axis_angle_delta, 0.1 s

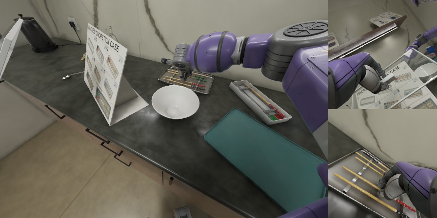R 678 -263 192, 8 -7 -99, 75 -65 10, 1, tips 15 39 124, 24 55 126, 7 55 125, -10 40 61. L 538 280 482, 24 -61 -76, -27 71 -65, 7, tips 16 -33 125, 22 -55 125, 3 -55 125, -12 -54 121. Base. Head -14 49. Camera 179 -19 557, 64 -16 -75, -25 -97 0

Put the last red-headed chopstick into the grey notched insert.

right position: 0.0 0.0 0.2; gripper: 0.0; thumb: 0.1 1.3 -0.4; index: -0.2 -0.7 -0.2; middle: -0.1 -0.6 -0.3; ring: 0.0 0.0 -0.2
left position: 0.0 0.0 0.0; gripper: 0.0; thumb: 0.1 -1.7 -0.5; index: -0.1 0.9 -0.4; middle: 0.0 0.3 -0.1; ring: 0.0 0.2 -0.1
base: 0.0 0.0 0.0
head: 0.1 0.0
